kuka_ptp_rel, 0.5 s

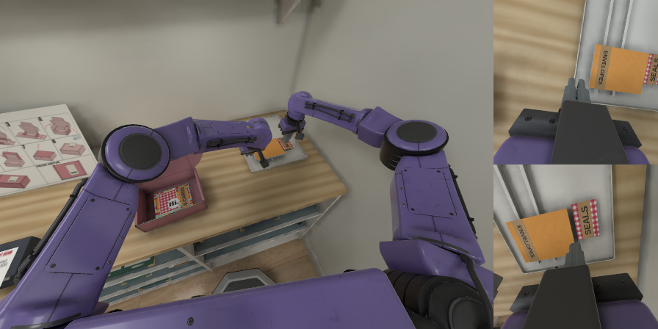R joints 101 34 62 64 -53 -77 39, 664 -268 909, 17 2 -99, 15 -99 0, 0. L joints 110 -15 49 63 -58 -66 100, 603 -84 912, 44 7 -90, 15 -99 -1, 7. Torso joints 740. Base. Head -8 52. Camera 124 -10 1449, 61 -8 -79, -14 -99 0

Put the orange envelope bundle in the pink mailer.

R: PTP_REL {A1 -7.55, A2 -6.40, A3 0.81, A4 -14.05, A5 1.63, A6 3.10, A7 -9.84}
R: GRIP(0.3)
L: PTP_REL {A1 -12.38, A2 -3.85, A3 -3.08, A4 -19.20, A5 0.73, A6 0.98, A7 -9.25}
L: GRIP(59.7)
